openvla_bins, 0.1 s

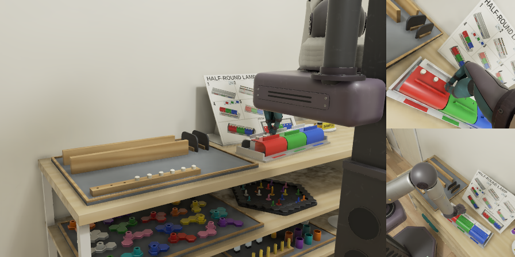R 288 8 1292, -2 97 24, -64 -19 74, 0, tips 15 39 125, 17 50 125, 6 44 67, -10 41 60, -22 40 54. Base. Camera 369, 1 -98 -22

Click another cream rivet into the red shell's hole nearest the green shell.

127 124 128 128 128 128 0 127 124 129 127 132 129 128 128 128 128 128 128 128 128 128 128 128 128
